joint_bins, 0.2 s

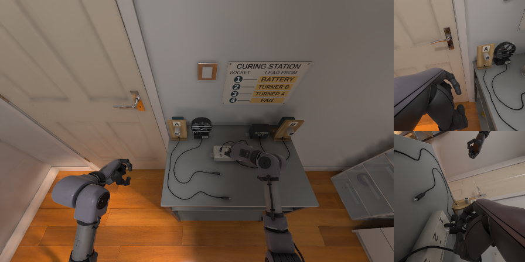R joints 16 6 95 50 -69 -93, 604 -180 906, 64 9 -77, 11 97 20, 0, tips 14 35 108, 22 55 109, 5 45 62, -12 43 56, -28 40 51. L joints 0 19 129 25 -88 40, 455 275 979, 3 -41 -91, -96 -27 9, 11, tips 16 -28 108, 22 -64 109, 5 -44 74, -11 -40 66, -27 -38 60. Torso joints 580. Base. Head 0 54. Camera 233 0 1603, 58 0 -81, 0 -100 0

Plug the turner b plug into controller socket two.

129 128 127 128 128 127 0 128 126 129 129 130 130 128 128 128 128 128 128 128 128 128 128 128 128 128 128 128 29 128 128 128 128 128 128 128 128 128 128 128 128 128 128 128 128 128 128 128 128 128
